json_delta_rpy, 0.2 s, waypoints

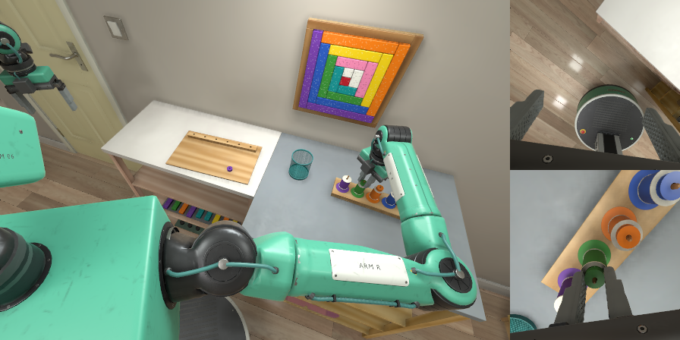R 337 -748 97, 1 0 -100, -97 -24 -1, 21. L 637 237 296, 0 0 -100, 0 -100 0, 110. Base. Camera -77 -271 753, 62 -13 -77, -17 -98 2

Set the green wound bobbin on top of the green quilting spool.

{"right": {"position": {"x": 0.3, "y": -0.5, "z": -2.5}, "grip": 0.35}, "left": {"position": {"x": -0.2, "y": 0.2, "z": 0.0}, "rotation": {"roll": -0.1, "pitch": -0.1, "yaw": 0.0}}}
